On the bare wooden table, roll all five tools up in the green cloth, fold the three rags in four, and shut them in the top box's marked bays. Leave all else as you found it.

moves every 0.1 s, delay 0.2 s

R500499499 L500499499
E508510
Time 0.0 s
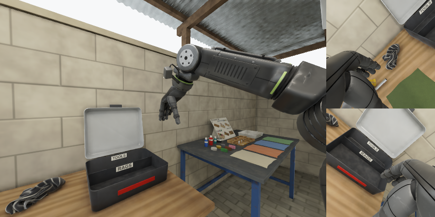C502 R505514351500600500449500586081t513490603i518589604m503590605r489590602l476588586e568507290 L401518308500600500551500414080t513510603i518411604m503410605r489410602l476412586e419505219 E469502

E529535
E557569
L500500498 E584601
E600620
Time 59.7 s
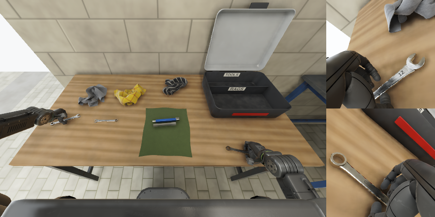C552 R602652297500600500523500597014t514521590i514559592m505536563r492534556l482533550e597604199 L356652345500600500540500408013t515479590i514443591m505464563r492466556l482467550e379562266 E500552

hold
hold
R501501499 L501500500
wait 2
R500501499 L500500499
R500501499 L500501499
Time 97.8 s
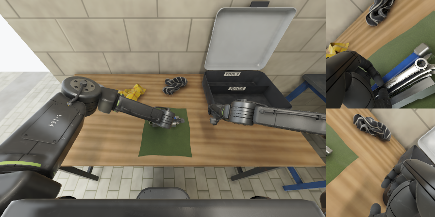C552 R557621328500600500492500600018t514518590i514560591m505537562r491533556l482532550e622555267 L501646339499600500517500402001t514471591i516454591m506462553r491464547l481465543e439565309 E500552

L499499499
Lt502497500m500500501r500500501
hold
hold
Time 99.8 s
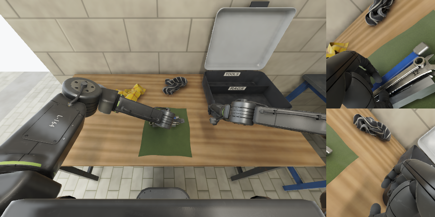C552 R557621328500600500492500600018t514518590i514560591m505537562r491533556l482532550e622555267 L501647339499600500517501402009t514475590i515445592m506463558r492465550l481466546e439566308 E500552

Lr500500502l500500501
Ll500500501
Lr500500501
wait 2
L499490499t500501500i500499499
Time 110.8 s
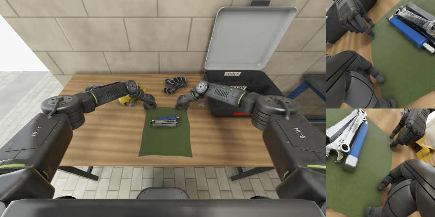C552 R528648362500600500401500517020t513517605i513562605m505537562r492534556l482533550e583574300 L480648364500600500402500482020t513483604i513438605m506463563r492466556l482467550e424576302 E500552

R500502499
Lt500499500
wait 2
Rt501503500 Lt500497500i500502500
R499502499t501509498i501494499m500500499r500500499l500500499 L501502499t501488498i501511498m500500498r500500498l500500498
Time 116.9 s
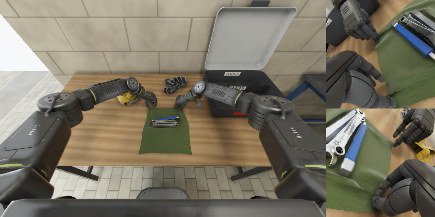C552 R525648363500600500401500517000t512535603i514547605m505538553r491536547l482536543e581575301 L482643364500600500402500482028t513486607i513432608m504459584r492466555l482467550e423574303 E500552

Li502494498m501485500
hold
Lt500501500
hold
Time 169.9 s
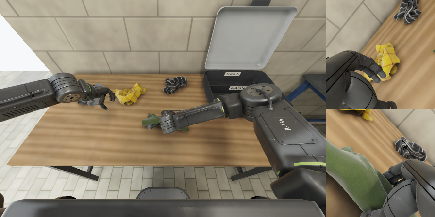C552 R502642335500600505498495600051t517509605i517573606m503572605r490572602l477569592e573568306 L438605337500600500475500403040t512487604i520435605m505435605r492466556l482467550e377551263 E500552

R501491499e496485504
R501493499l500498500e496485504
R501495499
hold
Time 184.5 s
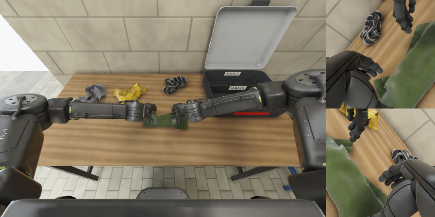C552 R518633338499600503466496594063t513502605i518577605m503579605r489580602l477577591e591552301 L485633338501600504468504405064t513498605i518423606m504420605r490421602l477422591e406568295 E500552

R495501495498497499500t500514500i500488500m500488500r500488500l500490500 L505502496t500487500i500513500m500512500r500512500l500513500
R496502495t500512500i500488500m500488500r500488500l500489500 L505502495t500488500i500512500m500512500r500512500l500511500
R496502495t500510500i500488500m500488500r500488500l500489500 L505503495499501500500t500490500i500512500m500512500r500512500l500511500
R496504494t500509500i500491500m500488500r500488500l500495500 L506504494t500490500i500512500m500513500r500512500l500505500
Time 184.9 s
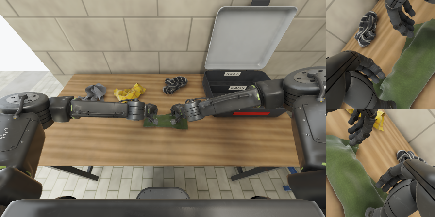C552 R517634337500600500463500593033t513518605i518562606m503565605r489565602l477561592e590552301 L486633337500600501464501407035t512484605i518436605m504435606r490435602l476437592e407568296 E500552

R496505494t500503500i500494500m500495500r500495500l500496500 L506506495t500498499i500502499m500501499r500506500l501504500
R496507494t500503500i500496500m500495500r500495500 L506507494t501491498i500504499m500502499r500505500l501504500
R496509494t500503499i500497499m500499500 L506509495t500497500i500503500m500504500
R496510494t501510497i500494498m501497499 L505510495t500496499i500503500m500503500
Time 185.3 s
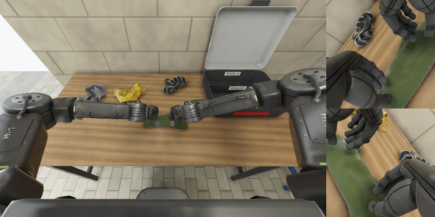C552 R515635335500600500462500593013t513527605i518551606m503553605r489553602l477553592e589553302 L488635335500600500463500407016t512475604i518447605m504445605r490448602l477445592e408569297 E500552

R496509495t500502500i500499500m500499500 L504509496t501492497i499505499m500504499
R497508495t500505498i500497499m500498499 L503508496t500501500i499500500m500501500
Rt501507497i499496498m500497499 Lt500496499i500502499m500502499
Rt500497501i500502500m500499500 Lt501492497i500505498m500503499
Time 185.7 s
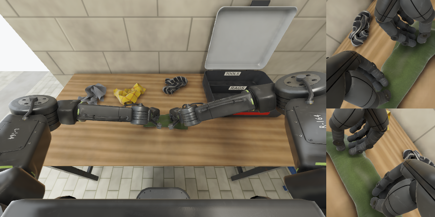C552 R514638334500600500462500593004t513532603i518548605m503550605r489551602l477552592e588555302 L490638334500600500463500407004t513467602i517451604m504449605r490450602l477448592e410571297 E500552

Lt500503501i500499500m500499500
R500500499i500504502m500501501 Lt500499500i500500501m500501500
Lt500495499i500503500m500502500
Lt501490496i500506498m500503499
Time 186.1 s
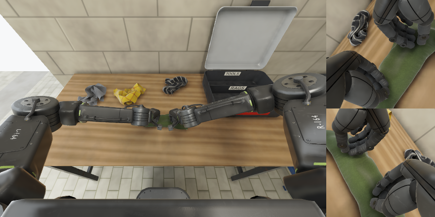C552 R514639333500600500462500593006t513531604i518549605m503549605r489551602l477552592e588557302 L490639334500600500463500407002t513466602i517452604m504450604r490450602l477448592e410572297 E500552

Lt499504502i500498501m500499501
Lt499509503i500496501
Li500497501
hold
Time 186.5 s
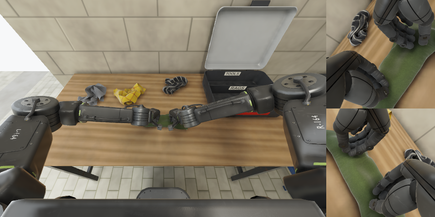C552 R514639333500600500462500593008t513529604i517550606m503550605r489551602l477552592e588557302 L490639334500600500463500407000t513464602i517453605m504452604r490450602l477448592e410572297 E500552

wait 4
R500500499 L500500499
hold
R500501499 L500501499
R500501499
R500501499 L500501499
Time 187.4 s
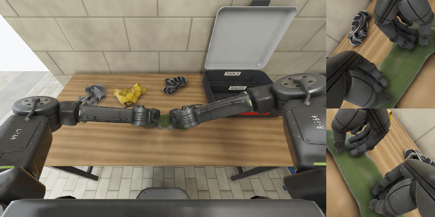C552 R514639333500600500462500593008t513529604i517550606m503550605r489551602l477552592e588557302 L490639334500600500463500407008t512471604i517450605m504451605r490450602l477448592e410572297 E500552

R500501499 L500501499
R500501499 L500501499
R500501499 L500501499
R500501499 L501501499
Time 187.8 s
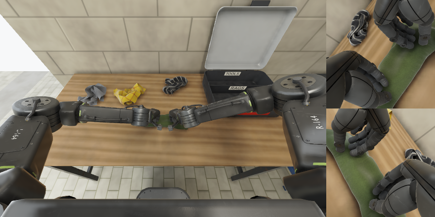C552 R514640333500600500462500593008t513529604i517550606m503550605r489551602l477552592e587557302 L490640334500600500463500407008t512471604i517450605m504451605r490450602l477448592e410572297 E500552

R500501499 L501501499
R500501499 L500501499
L500501499
R500501499 L500501499
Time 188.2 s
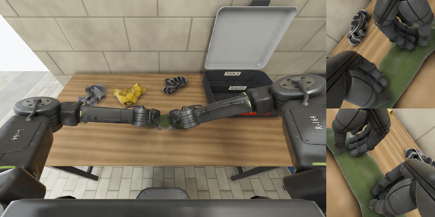C552 R514640333500600500462500593008t513529604i517550606m503550605r489551602l477552592e587558302 L490640334500600500463500407008t512471604i517450605m504451605r490450602l477448592e411573297 E500552

L500501499
hold
hold
hold
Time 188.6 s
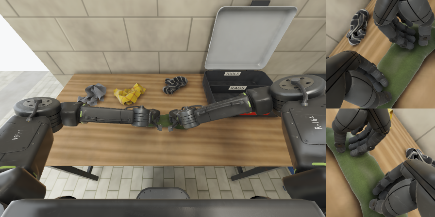C552 R514641333500600500462500593008t513529604i517550606m503550605r489551602l477552592e587558302 L490641334500600500463500407008t512471604i517450605m504451605r490450602l477448592e411573297 E500552

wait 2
R500500499 L500500499
R500501499 L500501499
hold
R500501499 L500501499
R500501499 L500501499
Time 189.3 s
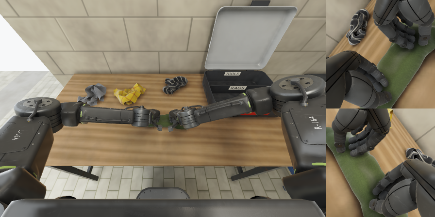C552 R514641333500600500462500593008t513529604i517550606m503550605r489551602l477552592e587558302 L490641334500600500463500407008t512471604i517450605m504451605r490450602l477448592e411573297 E500552

hold
R500501499 L500501499
hold
R500501499
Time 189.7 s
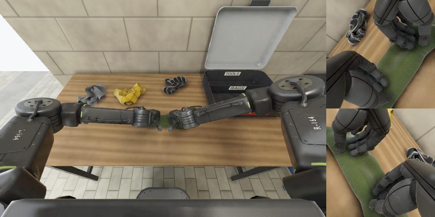C552 R514642333500600500462500593008t513529604i517550606m503550605r489551602l477552592e587558302 L490642334500600500463500407008t512471604i517450605m504450605r490450602l477448592e411574297 E500552

hold
R500501499
R500501499
L500500499
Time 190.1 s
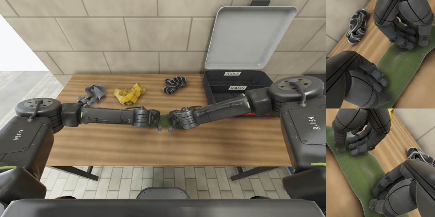C552 R514642333500600500462500593008t513529604i517550606m503550605r489551602l477552592e587559302 L490642334500600500463500407008t512471604i517450605m504451605r490450602l477448592e411574297 E500552

hold
R500500499
Lm499499500
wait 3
R500500500 L500500500
R500500501 L500500501m501500501
R500501503 L500500503
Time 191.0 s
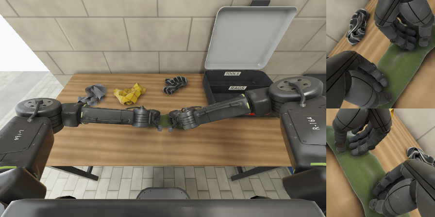C552 R514642333500600500462500593008t513529604i517550606m503550605r489551602l477552592e587559302 L490642334500600500463500407008t512471604i517450605m503450605r490450602l477448592e411574297 E500552

R500501504 L500500504
R500501505 L500500505
R500500505 L500500505
R500501505 L500500505
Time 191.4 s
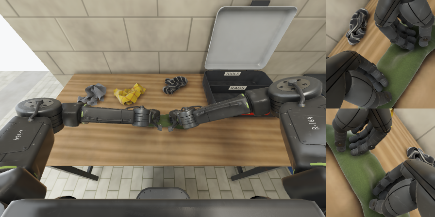C552 R514643334500600500462500593008t513529604i517550606m503550605r489551602l477552592e587559303 L490642335500600500463500407008t512471604i517450605m504450606r490450602l477448592e411574297 E500552

R500501505 L499500505
R500501505t499499500 L499500505
R500501505t499500500 L500501505m500499500
R500501505 L500501505
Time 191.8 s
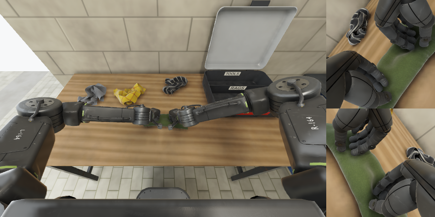C552 R514643336500600500462500593008t513529604i517550606m503550605r489551602l477552592e586559303 L490642337500600500463500407008t512471604i517450605m504451606r490450602l477448592e412574297 E500552

R500501506 L500501505
R501501506 L500501506
R501501506t499502500 L500500506m499498501
R501501505 L500500506
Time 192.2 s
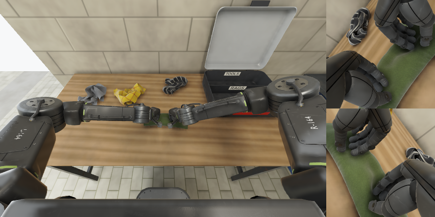C552 R514643338500600500462500593010t513527605i517550606m503550605r489551602l477552592e586559303 L490642339500600500463500407007t512471604i517451605m504451605r490450602l477448592e412574298 E500552

R501501505500500500500t499503500 L500500505m499497501
R500501505t499503499 L500501505
R500501506 L500501505
R500500506 L500501505
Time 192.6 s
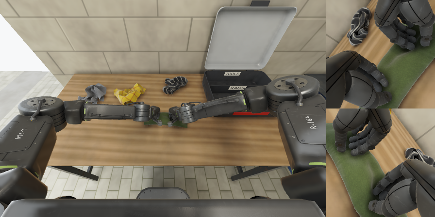C552 R514643340500600500462500593009t513528605i517550606m503550605r489551602l477552592e585559304 L490642341500600500463500407007t512471604i517451605m503452605r490450602l477448592e413573298 E500552

R500500506 L500500505m500496502
R501500506 L500500505
R500501505 L500500506
R500501505 L500501506m500495502
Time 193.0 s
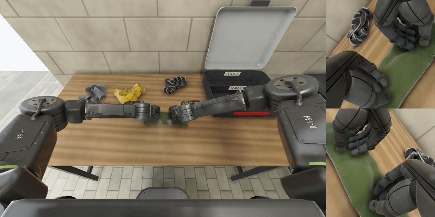C552 R514643342500600499462500593008t512529604i517550606m503550605r489551602l477552592e585559304 L490643342500600500463500407007t512471604i517451605m503452604r490450602l477448592e413573299 E500552

R500500505t500502500 L500500506i500499500
R500500505 Lm500495503
Rt501503499 L500500503i501499501
hold
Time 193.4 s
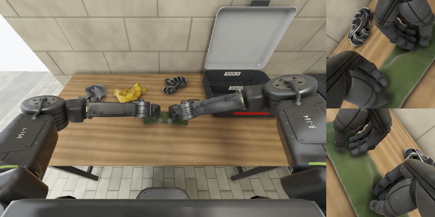C552 R514643344500600500462500593009t512529605i517550606m503550605r489551602l477552592e584559304 L490642345500600500463500407008t512471604i517451605m503451604r490450602l477448592e414573299 E500552

L500501500m500495502
Li500500499
Rt501500500 Li499500499
Rt500499500
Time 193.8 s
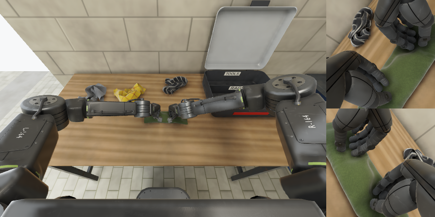C552 R514643345500600500462500593006t513531604i517550606m503550605r489551602l477552592e584559304 L490642345500600500463500407008t512471604i518450606m504451605r490450602l477448592e414573299 E500552

Rt500499501
R500500501t500498501i501500499 L500501501
R500501503 L500500503
R500501504 L500500505
R500501505t500498500 L500500505
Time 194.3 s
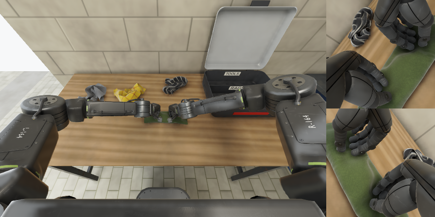C552 R514643345500600500462500593006t513531604i517550605m503550605r489551602l477552592e584559304 L490642345500600500463500407008t512471604i517450605m504450605r490450602l477448592e414573299 E500552

R501501506 L500501506
R501500506i499500501 L500501506
R500500505t499499500 L500500506
R500501505m500501500 L500500505
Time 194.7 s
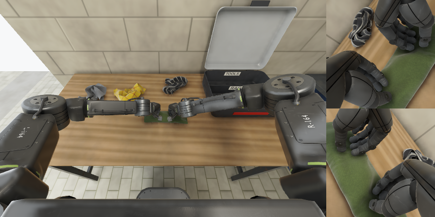C552 R514643347500600500462500593008t513529604i518550605m503549605r489551602l477552592e583559304 L490642347500600500463500407009t512471604i517450605m504450605r490450602l477448592e415573300 E500552

R500501506 L500500505
R500500506 L500501505
R500500505 L499500505
R500500505t500501500i501502500 L499500506m500497502
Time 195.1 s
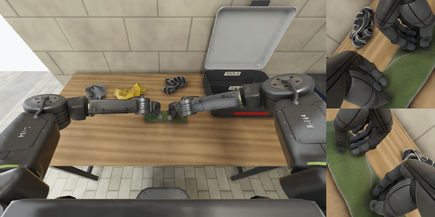C552 R514643348500600500462500593008t512528604i517548605m503550605r489551602l477552592e583559305 L490642349500600500463500407009t512471604i517450605m504449605r490450602l477448592e415573300 E500552

R500501505i501503500 L499500506
R500501506 L500501506
R500500505i500503501 L500501505
R500500505 L500500505
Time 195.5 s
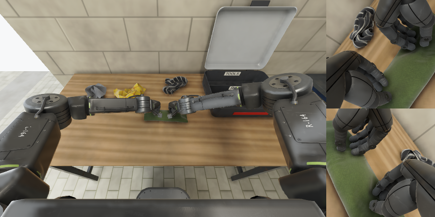C552 R514643350500600500462500593008t512529604i518548605m503550605r489550602l477552592e582558305 L490642351500600500463500407008t512471604i517450605m504450606r490450602l477448592e416572300 E500552

R500500505 L500500505m499496501
R500501506 L500500506
R500500506 L500501506m499497501
R500500505 L500500505
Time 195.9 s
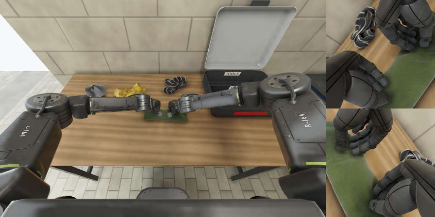C552 R514643352500600500462500593009t512529604i518551605m503550605r489550602l477552592e581558305 L490642353500600500463500407008t512471604i517450605m504450606r490450602l477448592e417572301 E500552

R500500505 L500500505
R500501505i500499500 L499500505
R500501505 L500501505m500498501
R500500505 L500501505m500499501
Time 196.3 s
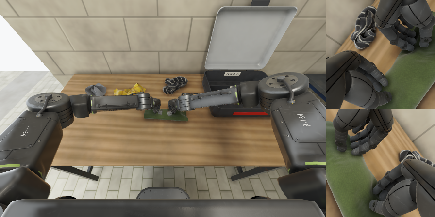C552 R514643354500600500462500593009t512529604i518551606m503550605r489550602l477552592e580558305 L490642355500600500463500407009t512471604i517450605m503449606r490450602l477448592e418572301 E500552

R500500505 L500500505
R500500505 L500500505m501499501
Rt501500500
Ri500501500 Li501500501
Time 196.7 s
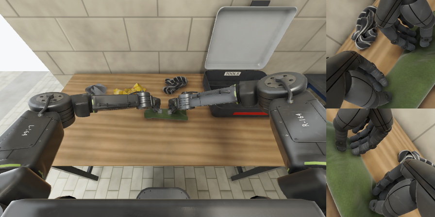C552 R514643356500600500462500593008t512529604i518549605m503550605r489550602l477552592e579558306 L490642357500600500463500407009t512471604i517450605m503449606r490450602l477448592e419572301 E500552

hold
Lm500501499
Ri500502501
hold
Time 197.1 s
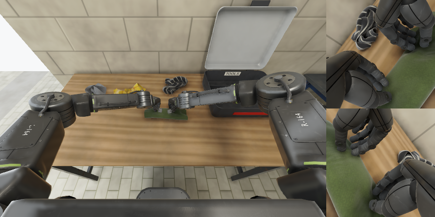C552 R514643357500600500462500593008t513529604i518549605m503550605r489550602l477552592e579558306 L490642357501600500463500407009t512471604i518450606m504449606r490450602l477448592e419572301 E500552

hold
Rt499500500 Li499499500
Ri500501500
R500498499 L500498499
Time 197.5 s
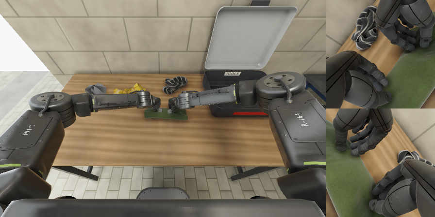C552 R514643357500600500462500593009t513529604i518550606m503550605r489550602l477552592e579558306 L490642357500600500463500407008t512471604i518451606m504450605r490450602l477448592e419572301 E500552

R501494499 L499495499
R501489499t500496500i500505500m500504500r500504500l500504500 L499491499t500504500i500496500m500497500r500496500l500496500
R502484499 L499487499
R502483498t500495500i500505500m500505500r500505500l500505500 L499486498t500505500i500495500m500495500r500495500l500495500
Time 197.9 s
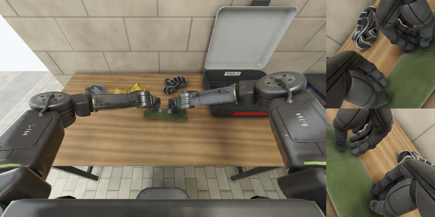C552 R514643357500600500462500593009t512529604i518550606m503550605r489550602l477552592e579558306 L490642357500600500463500407009t512471604i517450606m504450605r490450602l477448592e419572301 E500552

R503485497t500494500i500505500m500506500r500506500l500506500 L498487498t500506500i500494500m500493500r500494500l500494500
R503489496501501500500 L497490498501500500500t500504500i500496500m500496500r500496500l500496500
R504492495501503500500t500491500i500508500m500508500r500508500l500509500 L497493497501499500500t500508500i500492500m500492500r500492500l500492500
R504495493502504501500t500496500i500503500m500503500r500503500l500504500 L497495495502499500500t501504500i500497500m500497500r500497500l500497500
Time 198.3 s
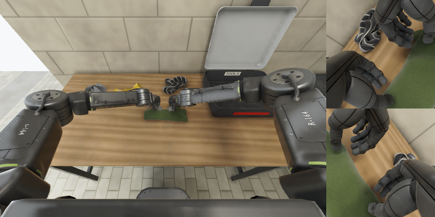C552 R514638357500600500462500593020t512523604i518556605m503556605r489556602l477558592e581555305 L490638357500600500463500407020t512477604i517444606m504444605r490444602l477442592e417570301 E500552

R505496492503506501500t500492500i500507500m500507500r500507500l500507500 L496496494503498499500t501508500i500493500m500493500r500493500l500493500
R505497491503507501500t500497500i500503500m500503500r500503500l500502500 L496497494504498499500t500503500i500498500m500498500r500498500l500498500
R504498492503506501500t501492500i500508500m500508500r500508500l500507500 L496498494503498499500t500507500i500493500m500493500r500493500l500493500
R502498494503505501500t501489500i500511500m500511500r500511500l500509499 Lt500511500i500489500m500489500r500489500l500490499
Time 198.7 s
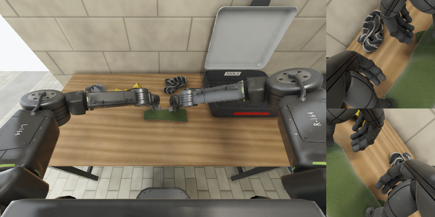C552 R516636355499600502466498594034t512516604i518562606m503562605r489563602l477565592e584555304 L489636356501600502464502407033t513483604i517438606m504438605r490438602l477436592e416570300 E500552

Rt500484500i500515500m500515500r500515500l500512497 L498499497501499500500t500515500i500485500m500485500r500486500l500487497
Rt500483500i500515500m500517500r500517500l500512496 Lt500517500i500483500m500483500r500484500l500487496
Rt500485499i500514499m500515500r500515499l500510496 Lt500516498i500485498m500484499r500486500l500489495
Rm500509500r500509499l499507496 Lt500510498l500492496
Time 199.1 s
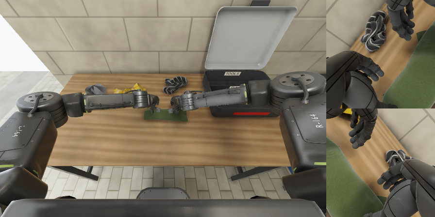C552 R517636354498600505472495596059t513504605i518575606m503575605r489576603l477576591e586556303 L488636355501600505466505406056t513495605i517426606m504426606r490426602l477424591e414570299 E500552

Rl499505498 Lr500494499
Lm500499500
Lr500498500
hold
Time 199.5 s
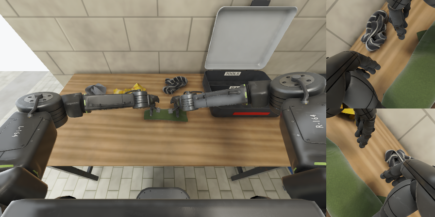C552 R517636353498600505472495596081t513490603i518587605m503589605r489590602l477586587e586556303 L488636355501600505466505406080t513510603i517411604m504410605r490412602l477413586e414570299 E500552

hold
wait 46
R500502497 L500502497
R500505495e498500501 L500505495
R499509494e497504501 L500509494
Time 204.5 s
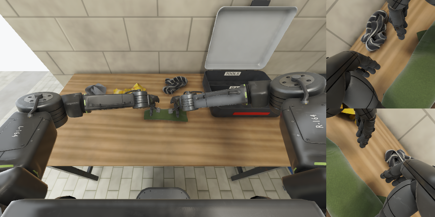C552 R517636353498600505472495596081t513489603i518588605m503589605r489590602l476588586e586556303 L488636355501600505466505406080t512511603i517411604m504410605r490410602l477412586e414570299 E500552

R499512493 L500513493
R499515495 L500515494
R500517496 L500517495
R500517497 L500517497
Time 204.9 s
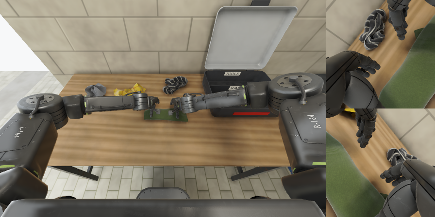C552 R516638352498600505472495596081t513489603i518588605m503589605r489590602l476588586e585558303 L488638354501600505467505406080t512511603i517411604m504410605r490410602l477412586e414572299 E500552

R500517498 L500517498
R500515498 L500515499e505506500
R500512499 L501512499
hold
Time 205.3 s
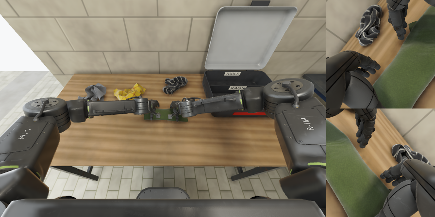C552 R516644351498600505472495596081t513489603i518588605m503589605r489590602l476588586e584562303 L488644353501600505466505406080t512511603i517411604m504410605r490410602l477412586e415575298 E500552

hold
hold
hold
hold
